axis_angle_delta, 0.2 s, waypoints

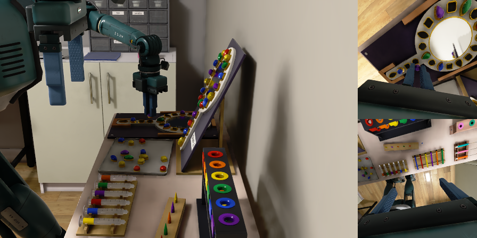R 301 -294 1122, 0 0 -100, 0 -100 0, 110. L 381 340 851, 0 0 -100, 71 -71 0, 15. Base. Camera 458 -885 1290, 1 94 -35, 100 -1 1

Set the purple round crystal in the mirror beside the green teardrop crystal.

right position: 0.0 0.0 0.0
left position: -0.1 0.7 -0.2; rotation: 0.88 0.22 -0.42 0.2; gripper: 0.0
base: 0.0 0.0 0.0
